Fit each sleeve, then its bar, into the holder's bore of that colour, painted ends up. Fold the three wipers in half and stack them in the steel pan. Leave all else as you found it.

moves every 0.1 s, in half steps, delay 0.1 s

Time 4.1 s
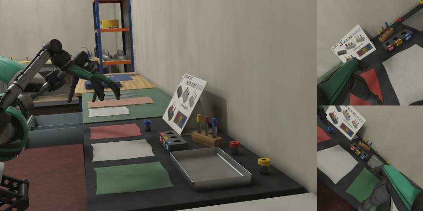C511 R427560616500600500595500530096t515488623i521606624m504606625r487607622l472604602e362565557 L434577713501600499405500470096t515512623i521394624m504394625r487393622l472396602e361559769

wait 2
Ri501500500r500489501l500498501
Ri502500500m501500500r500458494l502476507
Ri502500500m502500500r502437467l506446496
Rm502500500r503451448l507440468
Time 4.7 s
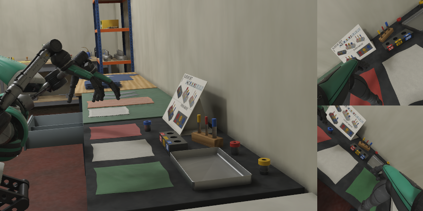C511 R427560616500600500595500530096t515488623i523605624m505606625r487575619l473588608e362565557 L434577713501600499405501470096t515512623i521394624m504394625r487393622l472396602e361559769

Rl505463455
Rl501490466
Rl500500486
Rr500500498l500502495
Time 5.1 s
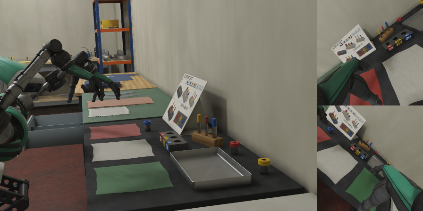C511 R427560616500600500595500530096t515488623i523606624m506606625r490540571l479538564e362565557 L434577713501600499405501470096t515512623i521394624m504394625r487393622l472396602e361559769

Rr500501496l500501497 B501499501
B505495503
R500500500r500500498 L500500500 B511489506
Rr500500499 B517483509
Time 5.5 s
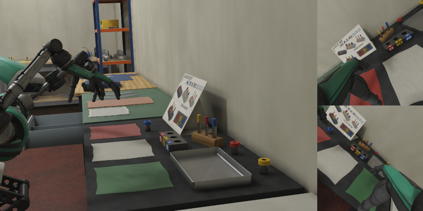C511 R428560617501600500595499531096t515488623i523606624m506606625r490540567l478539560e364565557 L435577713501600499405501469096t515512623i521394624m504394625r487393622l472396602e362559769

B523478512
B528474514
B531471517
B534468519
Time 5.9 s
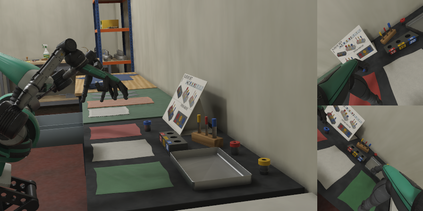C511 R445560615501600500594499535096t515488623i523606624m506606625r490540566l478539560e383565553 L447577712501600499406501465096t515512623i521394624m504394625r487393622l472396602e372560764

B537465520
B540463521
B540462521
B540462521
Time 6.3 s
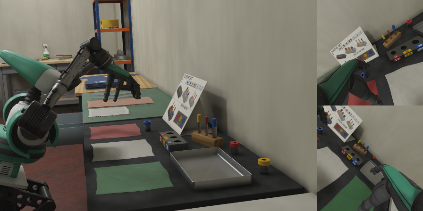C511 R464560615501600500592499539096t515488623i523606624m506606625r490540566l478539560e402565550 L462577711501600500408501460096t515512623i521394624m504394625r487393622l472396602e382559761

B539463521
B538465521
B536467519
B532470517
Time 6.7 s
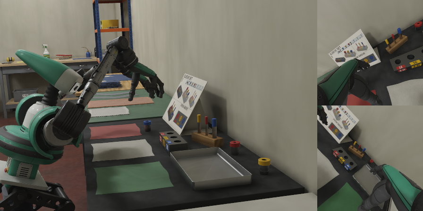C511 R487561615500600500589500545096t515488623i523606624m506606625r490540566l478539560e429565547 L479577711501600500411500455096t515512623i521394624m504394625r487393622l472396602e396559756

B528473515
B523478512
B518483509
B512488506
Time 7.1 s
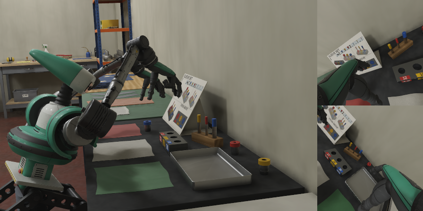C511 R502561616500600500588500548096t515488623i523606624m506606625r490540566l478539560e449565546 L491577712501600500412500452096t515512623i521394624m504394625r487393622l472396602e407559753

B506494504
hold
hold
hold
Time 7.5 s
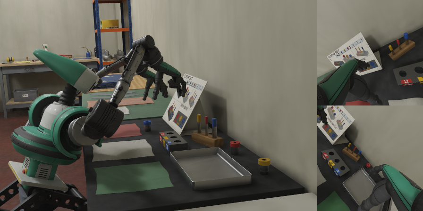C511 R505560617500600500587500549096t515488623i523606624m506606625r490540566l478539560e454565546 L492577713501600500413501451096t515512623i521394624m504394625r487393622l472396602e410559753

hold
hold
hold
hold
